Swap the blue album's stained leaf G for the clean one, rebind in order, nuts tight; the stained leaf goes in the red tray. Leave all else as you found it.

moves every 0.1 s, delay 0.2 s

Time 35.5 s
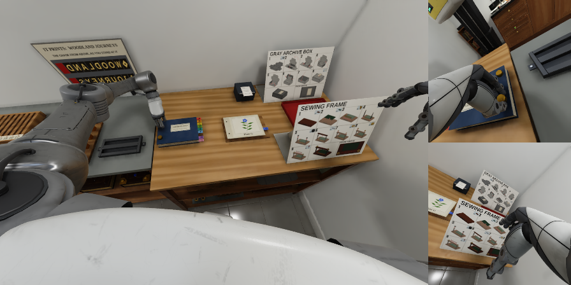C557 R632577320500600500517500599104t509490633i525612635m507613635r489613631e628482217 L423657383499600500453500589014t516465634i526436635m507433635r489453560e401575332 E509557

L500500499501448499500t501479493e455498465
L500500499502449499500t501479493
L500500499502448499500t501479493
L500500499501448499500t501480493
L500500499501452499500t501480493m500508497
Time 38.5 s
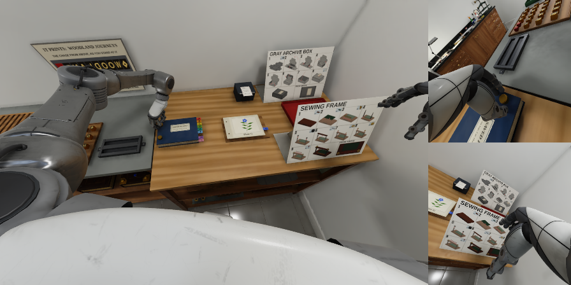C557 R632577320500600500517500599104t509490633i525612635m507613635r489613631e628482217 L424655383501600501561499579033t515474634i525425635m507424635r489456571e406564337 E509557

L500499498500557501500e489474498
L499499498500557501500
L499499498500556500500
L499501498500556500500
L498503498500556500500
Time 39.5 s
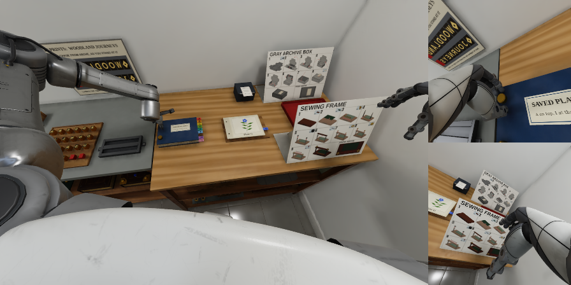C557 R632577320500600500517500599104t509490633i525612635m507613635r489613631e628482218 L424657382499600500546500411033t515474634i525425635m507424635r489456571e387541329 E509557

L499499499
hold
hold
hold
L499501498t500498500i500503500m500504500
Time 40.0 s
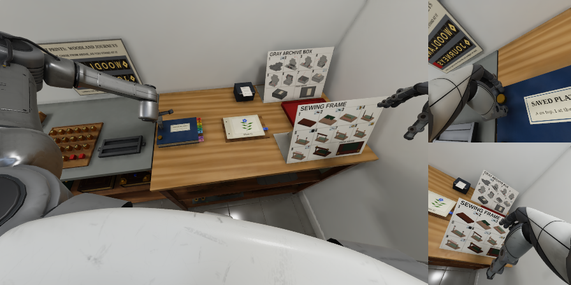C557 R632577320500600500517500599104t509490633i525612635m507613635r489613631e628482217 L424657382500600501545501411033t515474634i525425635m507424635r489456571e386541328 E509557

L499502498499499500500t501494500i500505500m500505500
L500501498t501491500i500505500m500505500
Lt501496500i500505500m500505500
L500501498t500497501i500506500m500505500
Lt500498501i500506500m500502500
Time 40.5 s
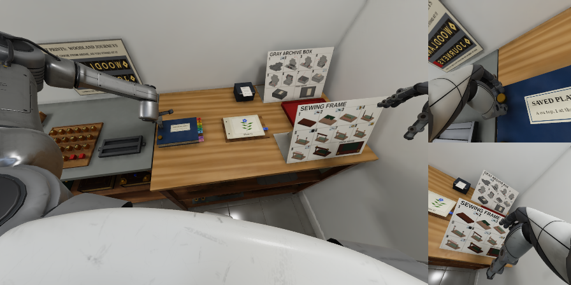C557 R632577320500600500517500599104t509490633i525612635m507613635r489613631e628482218 L423658382500600500546500411025t515469634i526428636m507429635r489456571e386542328 E509557

Lt500501500i500502499
L500501498500497499500t501483494i498510497m500509496r500500498
L500501498500479499500t504468485i497517493m499517491r500500497
L501501499500460500500t504465483i497519492m499519490r500500497e523515516
L501500499499451500500t504464482i497520492m499519491r500500497
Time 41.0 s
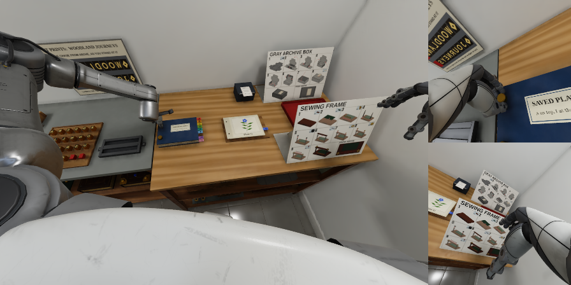C557 R632577320500600500517500599104t509490633i525612635m507613635r489613631e628482218 L423658382500600500548500412017t516465634i526432635m507432636r489456571e386542328 E509557

L501499499499448500500t504462480i496521492r500500497
L500500500499448500500t504463480r500500497
L499499499499449500500t503469485i496517494m500514494r500499497
L499500499499449500500t502476490i497513496m501510496r500499497
L499500499499449500500t501480492i497511496m501508496r500499497
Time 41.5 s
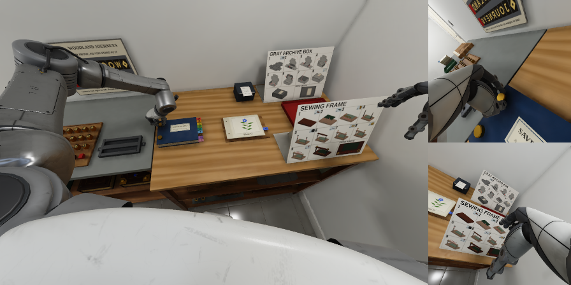C557 R632577320500600500517500599104t509490633i525612635m507613635r489613631e627482217 L424657382500600500598500479012t516463633i526433635m505436634r489456566e398551335 E509557

L499500499500449500500t500483494i497510497m501506497r500499497
L498500499500450500500t500485495i498509497m500505498
L498500499500450499500t500484495r500499498
L498500499500449499500t501479492i498512496m500508497r500499499
L498500498500449500500t501476491i497513496m500509496
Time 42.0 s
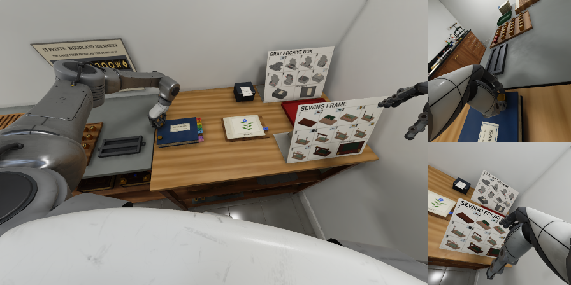C558 R632577320500600500517500599104t509490633i525612635m507613635r489613631e628482217 L424657382500600500573501568014t516464633i526433635m506435634r489455561e407563337 E509557

L498500498501449500500t502472488i497515495m500511495
L498500498501449500500t502471487
L498500497500449500500t501474489i497513495m500509496
L498500497500449500500t501475490m500508496
L498500497501449500500t501476491i497511496
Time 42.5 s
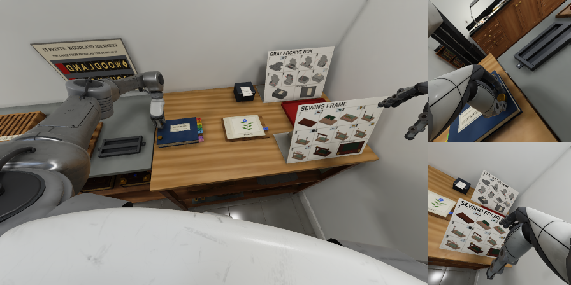C558 R632577320500600500517500599104t509490633i525612635m507613635r489613631e628482217 L423657383500600499476500597013t516464633i527434635m506436634r489454560e404575333 E509557

L498500497501449500500t501479492i498510496m500506497
L498500497501450499500t501478492e455499467
L499499497501449499500t501477491
L499499496501449500500t501473488i497513495m500509496
L500499496501449500500t502470487i497514495m500510496
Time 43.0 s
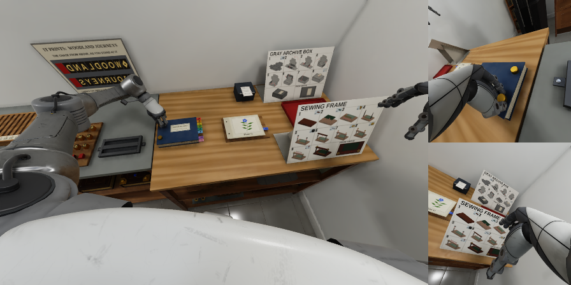C557 R632577320500600500517500599104t509490633i525612635m507613635r489613631e628482217 L423657383500600499407500537014t516464633i526434635m506435634r489454560e381576318 E509557

L500499496502452499500t502469486i497515494m500511495
L501499496502470499500t502468486i497516494m500512495
L501499497t502469486
L502499498501499500500t502470487i496515494m499511495
Lt501472488i496515495
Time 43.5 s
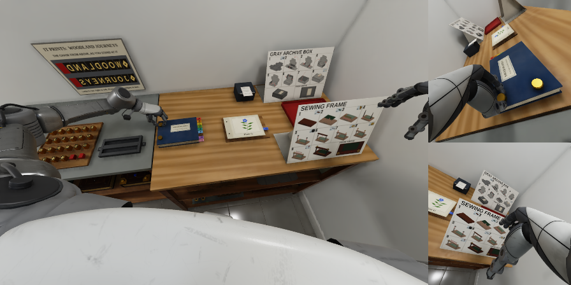C557 R632577320500600500517500599104t509490633i525612635m507613635r489613631e628482218 L423657382500600499406500465013t516464633i527434634m507435634r489454560e368572306 E509557

Lt501479492i497511496m500508497
L501497499501502501500t500493498i500504499m501502499
L501496499502504502500t500501500i501500500m501500500
L501496499502505501500i501500500m501499500
L501496498501508501500i500499500
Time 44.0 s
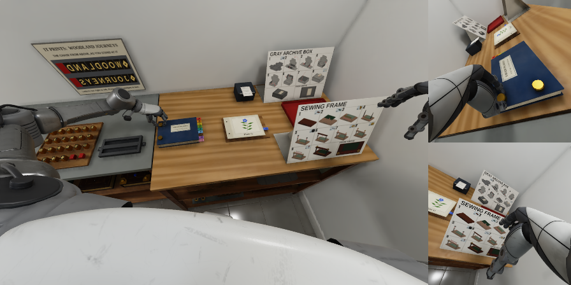C557 R632577320500600500517500599104t509490633i525612635m507613635r489613631e628482218 L423657382500600499407500464015t516465633i527433635m506435634r489454560e368572305 E509557

L502495498500526501500t500500499m500499500
L502494499500547501500t500501499i500497499m500497499
L502495500500556500500t499506500i500493500m500493500r500501503
L502496500500558501500t499508501i499494500m500492500r500502506
L502498500499558501500t499506501i499496501m500495501r500503507
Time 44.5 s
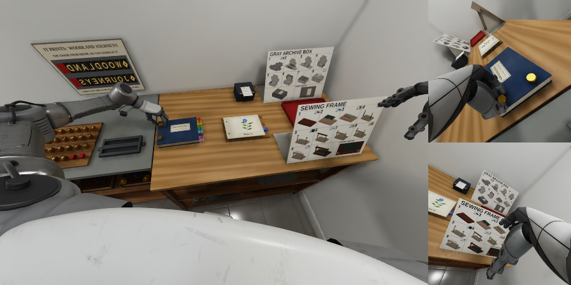C557 R632577320500600500517500599104t509490633i525612635m507613635r489613631e628482218 L423656382499600501400499503019t516467633i527432635m507432635r489454560e374574312 E509557

L501498500499558502500r500502507
L501498499499558502500r500501505
L501497499500558502500
L501498499500558502500
L500499499500558502500r500500501
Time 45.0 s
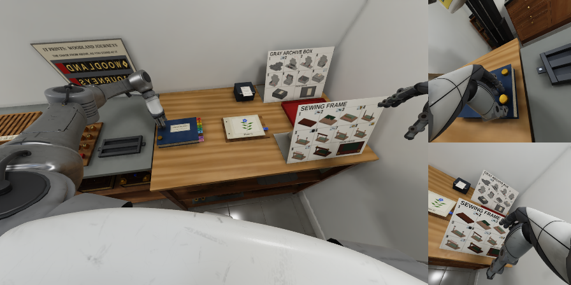C558 R632577320500600500517500599104t509490633i525612635m507613635r489613631e628482217 L424655382501600501455499589033t515474634i526425635m507425635r489457569e398574331 E509557

L500499498500558502500
L500499498500558502500
L499499498500558502500
L499499499500558502500
L499499499500558501500
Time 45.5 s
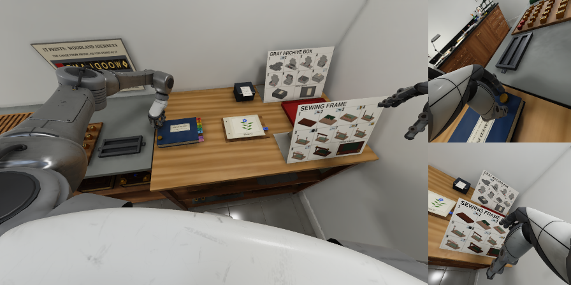C557 R632577320500600500517500599104t509490633i525612635m507613635r489613631e628482217 L424655382501600501558499582033t515474634i526425635m507425635r489457571e406564337 E509557

L500499498500557501500
L499499498500557501500
L499499498500557501500
L499500498499556500500
L499502498499556500500e476480485
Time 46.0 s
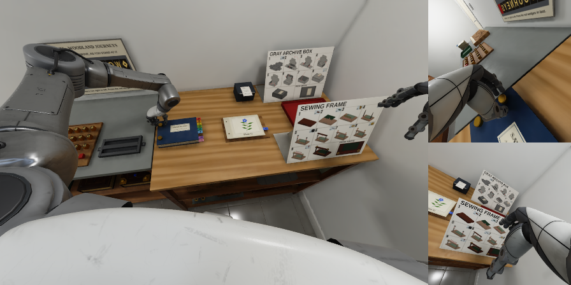C557 R632577320500600500517500599104t509490633i525612635m507613635r489613631e627482217 L424655382499600501599501487033t515474634i526425635m507425635r489457571e398551336 E509557

L498503498500557500500
L499503498500553499500
L499502498500533499500
L498500499501511499500
L499500499
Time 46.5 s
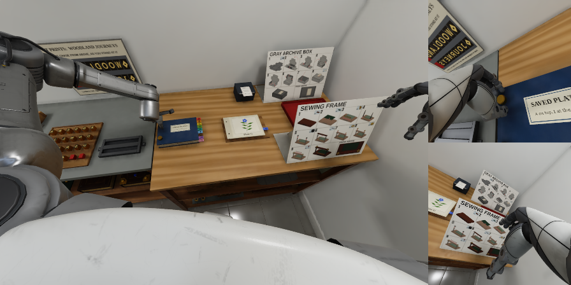C557 R632577320500600500517500599104t509490633i525612635m507613635r489613631e628482218 L424657382499600500532500405033t515474634i526425635m507425635r489457571e384540327 E509557

hold
hold
hold
L498501498t500499500i500502500m500501500
L497502498499499499500t501496500i500505500m500505500
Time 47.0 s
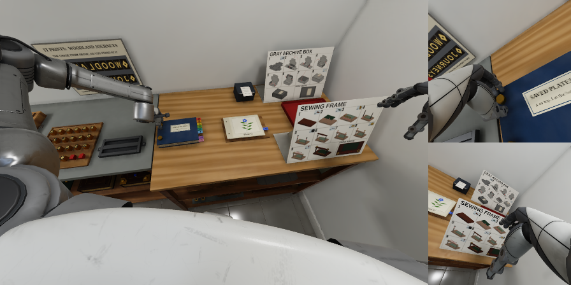C557 R632577320500600500517500599104t509490633i525612635m507613635r489613631e628482217 L424657381499600501528501404033t515474634i526425635m507425635r489457571e383540326 E509557

L498502498t501493500
Lt501491501i499505500m500505500
Lt500497501i499506500m500505500
Lt500497500i499506500m500501500
Lt501492497i499505498m500504498
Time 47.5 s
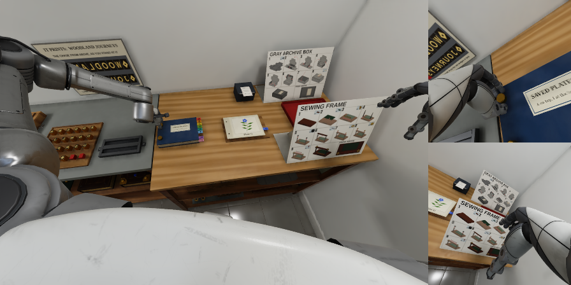C557 R632577320500600500517500599104t509490633i525612635m507613635r489613631e628482218 L423657381500600500529500404023t515468634i526428636m507430635r489457571e383541326 E509557

L500501498500496500500t503474490i498513495m499513494r500499497
L500501498500478500500t504468486i498517493m499516492r500500497e514506511
L501500499500458500500t505461480i497521492m499520491r500500497
L501500499499448501500t505458477i496523491m499520490r500500497
L501499500499446501500t505458477r500500497
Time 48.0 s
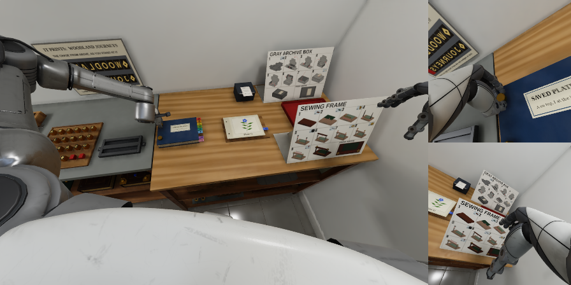C557 R632577320500600500517500599104t509490633i525612635m507613635r489613631e628482218 L424658381501600501542500409014t516463633i526433635m506433634r489456569e385542327 E509557

L500499499499446500500t505461480i495521492m500518492r500500497
L499499499499446500500t503468485i495516494m502513494r500499497
L498499499499447500500t502475489i496513495m503509496r500499497
L499499499500447500500t500483494i497510497m502506498r500499497
L499499499500447500500t499491497i498506498m501502499r500499497
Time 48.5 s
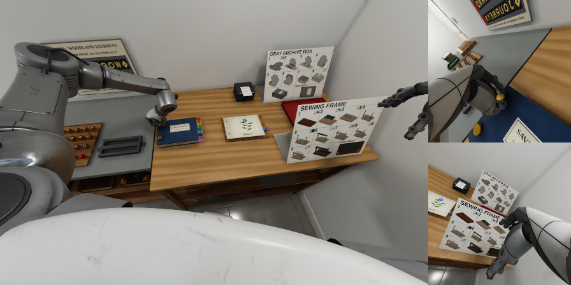C558 R632577320500600500517500599104t509490633i525612635m507613635r489613631e627482217 L424657381500600500599500485011t517462633i526433635m505435634r489456565e398552335 E509557

L499500499500448499500t499494498i498504499m501501500r500499497
L499500499500448499500t499493498
L498500498500447500500t500487496i498508498m500504499r500498499
L499500498500447500500t501477492i497513496m500508497r500499501
L499500498501448500500t502473489i497514495m500509496
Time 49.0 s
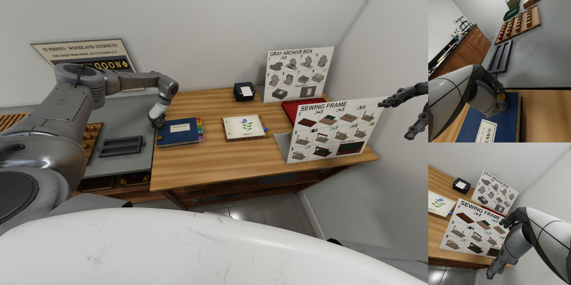C558 R632577320500600500517500599104t509490633i525612635m507613635r489613631e628482217 L424657382500600500558500581015t516464634i526432635m507434635r489454560e407567337 E509557

L499500498501448499500t501475490m500508496
L499500498501447499500t501477491i498513496m500507497
L499500498501447500500t501479492i498512496m500506497r500500499
L499500498501448500500t501479492i498511496m500505498
L499500497501447499500t500482494i497509497m500504499
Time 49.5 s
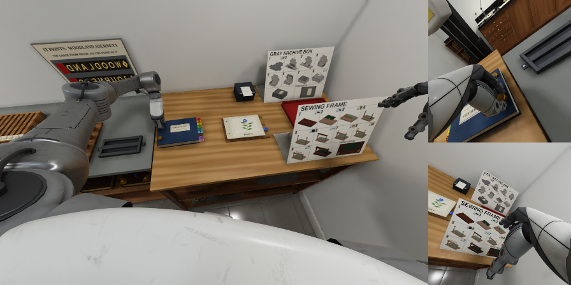C558 R632577320500600500517500599104t509490633i525612635m507613635r489613631e628482217 L423657382500600499472500596013t516464634i526433635m507435634r489454561e403575333 E509557

L499500497501447499500t500482494
L499500497501447500500t501479492i497510497m500505498
L500500497501447500500t501480493i498509497e456493461
L500499497502447500500t501480493i498510497
L501499497502450499500t501478492i498511496
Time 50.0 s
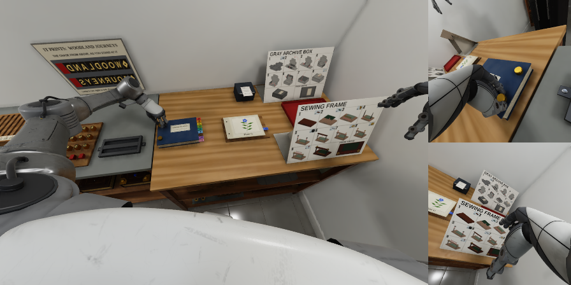C557 R632577320500600500517500599104t509490633i525612635m507613635r489613631e628482217 L423657382499600499404500529014t516464634i526434635m507435634r489454560e381577317 E509557

L501499497502469499500t501478491m500506497
L501499498502489499500t501478491
Lt501478491m500507497
Lt501476491i497513496m500508497
L502498499501501501500t501480493i498511497m500507498
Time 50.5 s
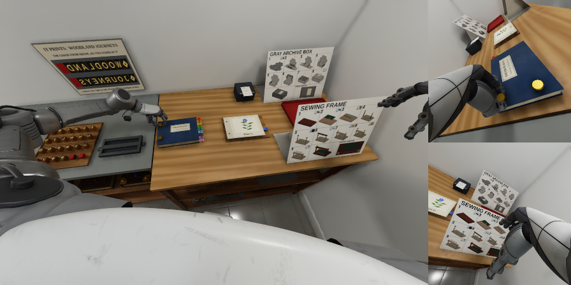C557 R632577320500600500517500599104t509490633i525612635m507613635r489613631e628482218 L423657382501600499407500462013t516463633i526433635m507434634r489454560e368572304 E509557

L502498499501503501500t500493498i499504499m500502499
L501497499501505501500t500500499i500499500m500499500
L501496498501505501500t500500499
L502496498501508501500t500500499i500499500m500499500
L502495499500526501500t500499500i500499500m500499500
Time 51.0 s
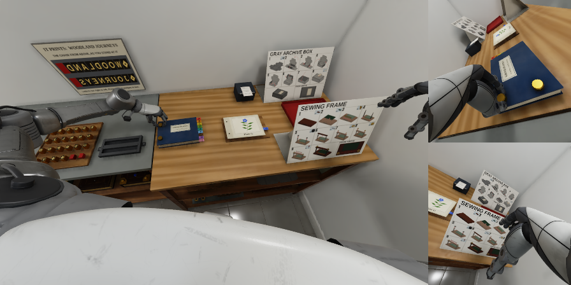C557 R632577320500600500517500599104t509490633i525612635m507613635r489613631e628482218 L423657382500600500406500465015t516465634i526433635m506434634r489454560e368572304 E509557

L503495499500545501500t500501500i500497500m500497500
L503496500500554501500t499506501i500494500m500493500r500501503
L502496501499557501500t499507500r500501505
L502497501499557501500t499506500i499496500r500501507
L502497500499557502500t500503500r500501506
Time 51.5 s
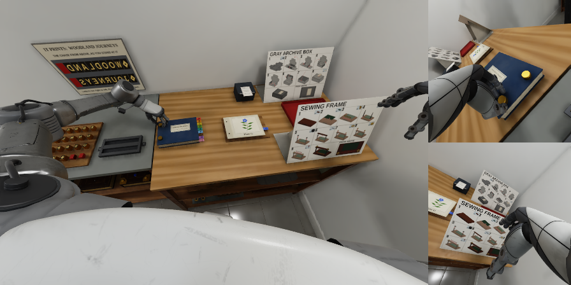C557 R632577320500600500517500599104t509490633i525612635m507613635r489613631e628482218 L424656382500600502402499522024t515469634i526429635m506429635r489454560e377575315 E509557

L501498499499556502500r500501505
L501498499499557502500t500499500r500502504
L501498498499557502500r500501503
L500498499499556502500
L500499499500556502500
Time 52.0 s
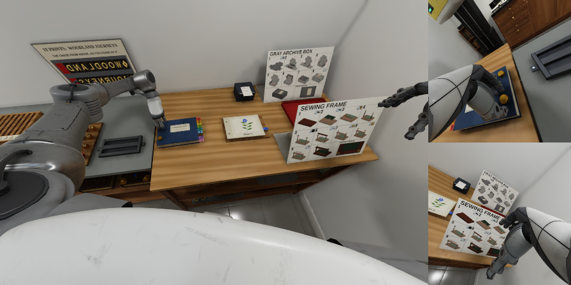C557 R632577320500600500517500599104t509490633i525612635m507613635r489613631e628482217 L424655382501600501471499596033t514475634i525425635m506425635r489456570e400573332 E509557

L500499499500557502500
L499498498500557501500
L499498498499556501500
L499499498499556501500
L499499498500556501500
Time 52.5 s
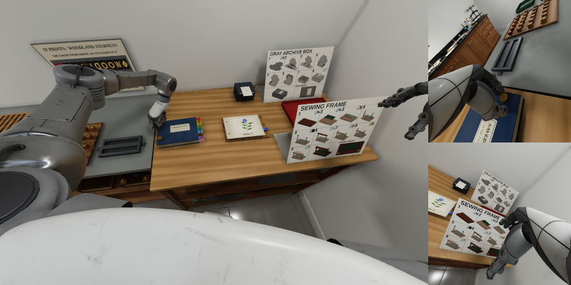C557 R632577320500600500517500599104t509490633i525612635m507613635r489613631e627482217 L424655381500600501569499572033t515474634i525425635m506425635r489456571e404563337 E509557

L499499498500556501500
L500499498500555501500
L499500498500555500500
L499501498499555500500
L498503498499555500500e476481484
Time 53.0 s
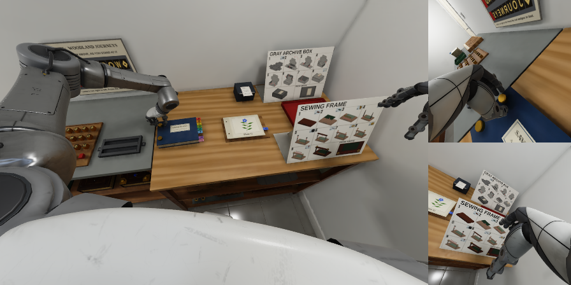C557 R632577320500600500517500599104t509490633i525612635m507613635r489613631e627482217 L424655381499600501597501475033t515474634i525425635m506425635r489456571e396550335 E509557

L498504499500551500500
L499502498500532499500
L499500499501511499500
hold
hold
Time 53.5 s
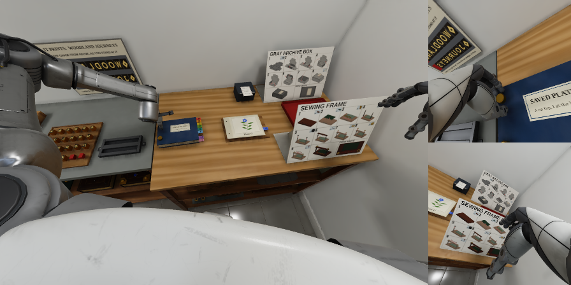C557 R632577320500600500517500599104t509490633i525612635m507613635r489613631e628482218 L424656381499600500540501408033t515474634i525425635m506425635r489456571e385541327 E509557

hold
hold
L498501499499499499500i500502500m500501500
L497502498499498499500t501496500i500505500m500504500
Lt501493500i500505500m500508500
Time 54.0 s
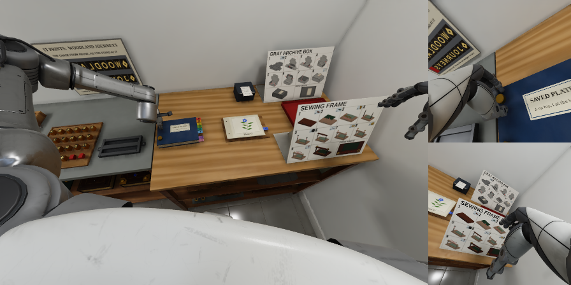C557 R632577320500600500517500599104t509490633i525612635m507613635r489613631e628482218 L424657381499600501539501408033t515474634i525425635m506425635r489456571e384541327 E509557

Lt501491501i500505500m500504501
L500500499t500497501i500506500m500504501
Lt500497500m500499500
Lt501492497i499505498m500505498
L500501498500496499500t503474490i498513495m500513494r500500497
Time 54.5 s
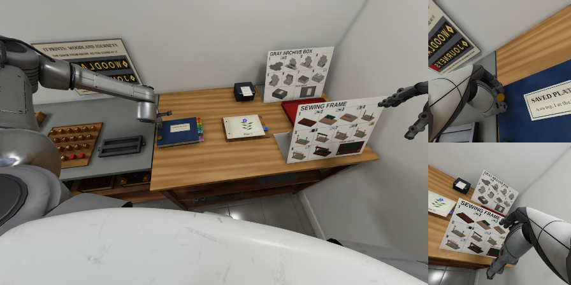C557 R632577320500600500517500599104t509490633i525612635m507613635r489613631e628482218 L423657381500600500540500409020t516466635i526430636m506430636r489456571e384542327 E509557

L500501499500478499500t503471487i497516494m500516493
L500500499499458500500t504466484i497519493m499518492r500500497
L501499499499449501500t504464481i497519492m499519491r500500497e530519520
L501499500499446501500t504465482m499518491r500500497
L500499500500447500500t503467484i496518493m500516492r500500497
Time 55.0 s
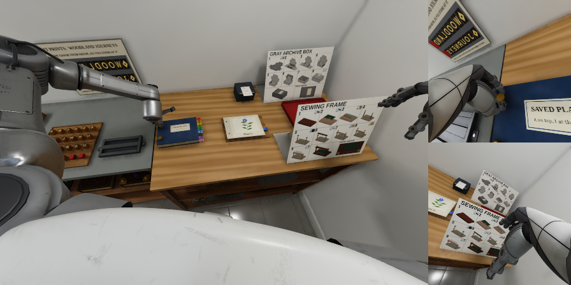C557 R632577320500600500517500599104t509490633i525612635m507613635r489613631e628482218 L424657381501600500567499426013t517462633i526433635m507433635r489456568e388545330 E509557

L500499499500447500500t503470486i496516494m499515493r500499497
L499499499500447500500t502473488i497514495m499514494r500499497
L499499499499447500500t502476490i498512496m500512495r500499497
L499499499499447500500t501479491m501510495r500499497
L499499499500448500500t501481493i497511497m500509496
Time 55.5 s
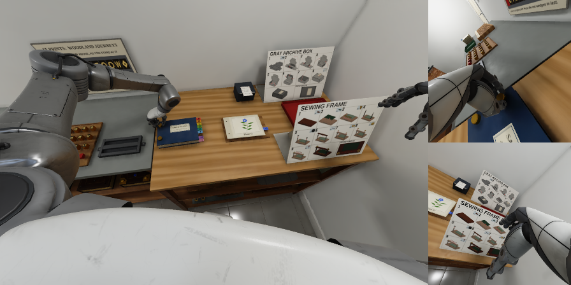C558 R632577320500600500517500599104t509490633i525612635m507613635r489613631e627482217 L424657381500600500596500527013t517462633i526433635m506434635r489455563e403559337 E509557

L499499499501447500500t501482493i498510497r500499499
L499499499501447499500t501479492i497512496m499511495r500499499
L499500498500448499500t501477491i498513495
L500500498500448500500t502475489i497514494m500512494
L500499498501448500500t502471488i497516494m500515494
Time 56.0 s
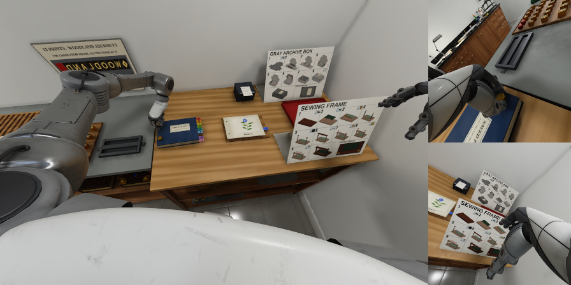C558 R632577320500600500517500599104t509490633i525612635m507613635r489613631e627482217 L424657381500600500538500592013t517462633i526433635m506433635r489454560e406569336 E509557

L500499498501447500500t502469487i497516495
L500499498501447499500t503467485i497518494m500516493
L500499498501448499500t503467485i497517494m500515493
L500499498501448500500t502471488i497514495m500512494
L500499498501447500500t501476491i497512496m500510496
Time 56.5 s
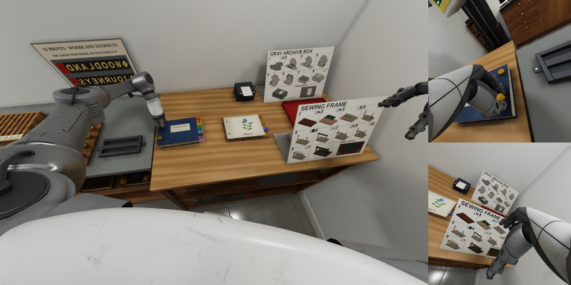C557 R632577320500600500517500599104t509490633i525612635m507613635r489613631e628482217 L423657381500600499443501582013t516463633i526434635m506435634r489454560e397576329 E509557

L500499498501447499500t501479492i498510496m500509496
L500499498502449499500t500482494i498509497m500508497e460492463
L501498498502462500500t500484494i498508497m500507497
L501497498502477500500t500484494
L501495499502487499500t500482494
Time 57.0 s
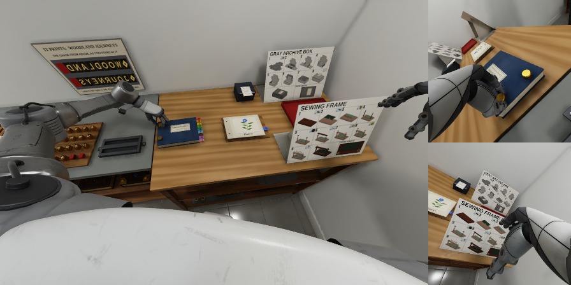C557 R632577320500600500517500599104t509490633i525612635m507613635r489613631e628482218 L423657381500600498400500499014t516464633i526434635m506434635r489454560e374576310 E509557

L501494499501492499500t501477491i498511496m500510495
L501493499t502471488i498514495m500513494
L500494499t502471488i498515495m500514494
L500496498t502471488
Lt501472488
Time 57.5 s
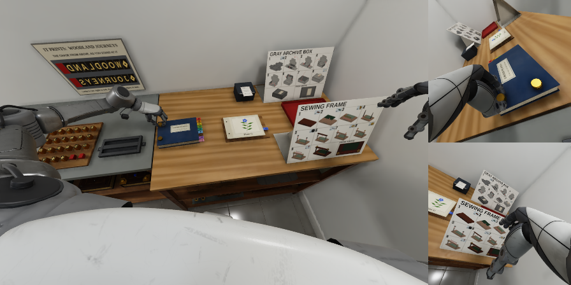C557 R632577320500600500517500599104t509490633i525612635m507613635r489613631e628482218 L423655381501600499404501472013t516463633i526433635m507434635r489454560e368573305 E509557

Lt501475490i496513495m499513494
Lt500478492i497511496m499512495
Lt500481493i497510496m499510495
Lt500482494i498510497m499509496
L500498499500501501500t500484494i498509497
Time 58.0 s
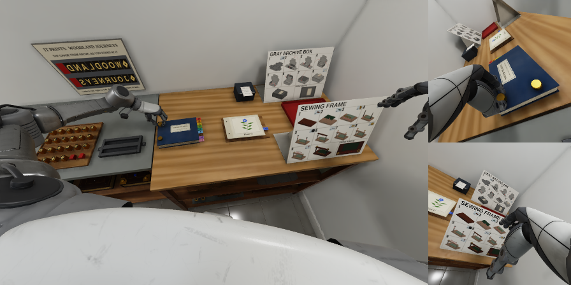C557 R632577320500600500517500599104t509490633i525612635m507613635r489613631e628482218 L423655381501600499404501473013t516463633i526433635m507434635r489454560e368572305 E509557

L500493500501507501500t500482494m500509496
L499489502501515501500t500481493i498510497m500510496
L499492504500526501500t500478492i498512496m500511495
L500498506500535500500t500478492
L501500507500539500500t500478492
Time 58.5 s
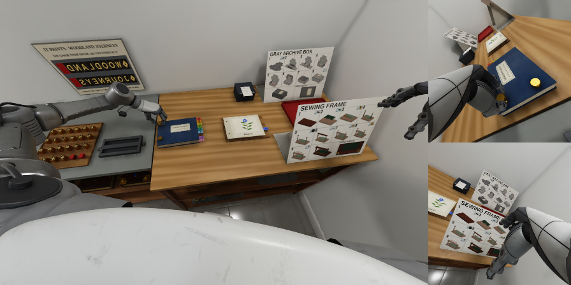C557 R632577320500600500517500599104t509490633i525612635m507613635r489613631e628482218 L423652382500600500401500484014t516463633i526433635m506434635r489454560e369571307 E509557

L501500507499539501500t500479492
L501499507499540501500t500479492
L501498507500540501500t500479492
L501499506500540501500t500479492i497511496
L501499506500540501500t500479492
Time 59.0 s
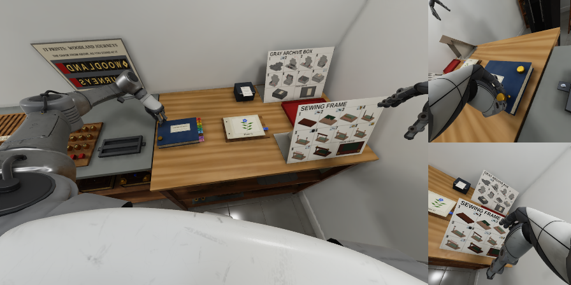C557 R632577320500600500517500599104t509490633i525612635m507613635r489613631e628482217 L423653385500600500414500551013t516463633i527433635m506434635r489454560e388575323 E509557

L501499506500539502500t500479492
L501499506500540502500t500479492
L500499506499540502500t500478492i498512496
L500499506499540501500t500478492
L500499505500540501500t500478492
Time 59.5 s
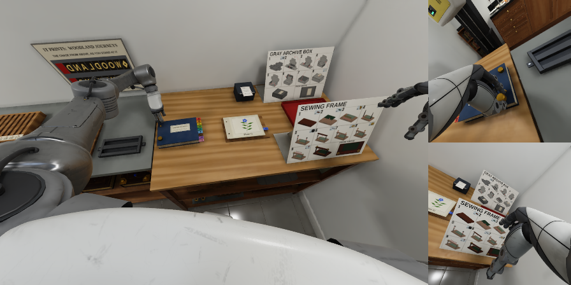C557 R632577320500600500517500599104t509490633i525612635m507613635r489613631e628482217 L422653389500600501471499596013t516463633i526433635m506434635r489454560e412574337 E509557

L500500505500540501500t500478492
L499500505500540501500t500479492
L499499505500539501500t499479492
L499499505500539501500t499480492i497511496
L500500505500539500500t499480492
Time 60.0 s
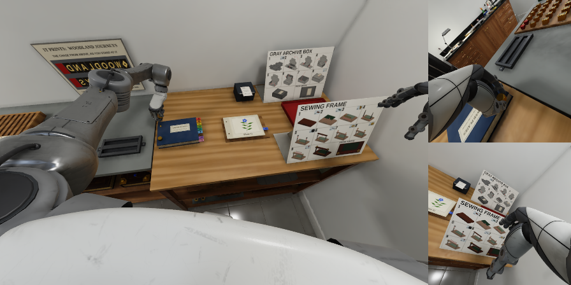C557 R632577320500600500517500599104t509490633i525612635m507613635r489613631e627482217 L423653393500600500544500590013t516463633i526433635m506434635r489454560e420569341 E509557

L500500505500539500500t499480492
L500499505500539500500t499478492i498512496
L499499505500539500500t500476491i498513496m500512495
L499499506500539500500t500476491
L499500506500539500500t500476491
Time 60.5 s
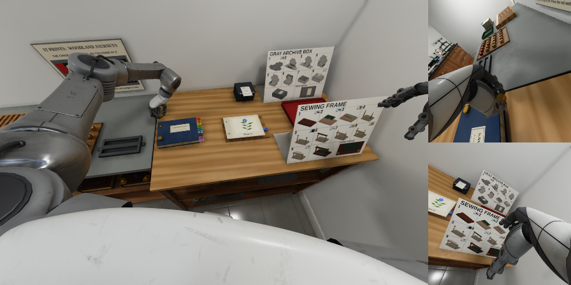C557 R632577320500600500517500599104t509490633i525612635m507613635r489613631e627482217 L423654397499600500593501536013t516463633i526433635m506434635r489454560e414559341 E509557

L499500506501539500500t499478491
L498500505500538500500t499479492i498512496m500511495
L498499505500538499500t499480493
L498499506500538499500t498481493i498511496m500510495
L498500506500539499500t498482493
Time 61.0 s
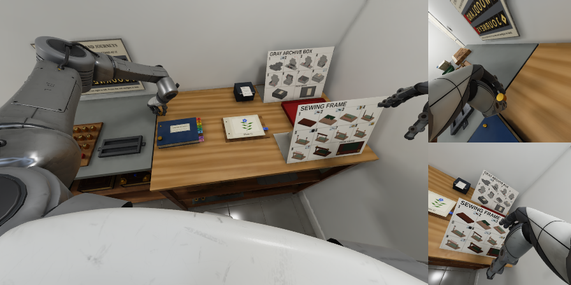C557 R632577320500600500517500599104t509490633i525612635m507613635r489613631e628482217 L422654401499600500593501463013t516463633i526433635m506434635r489454560e405549339 E509557

L498500506501539500500t498482494i497510497m500509496
L498500506501539500500t498481493m500510496
L498500506500538499500t499479492i498511496e485495491
L498502505500536499500t499479492e490497494
L498507505501529499500t499479492i498511496e497502498
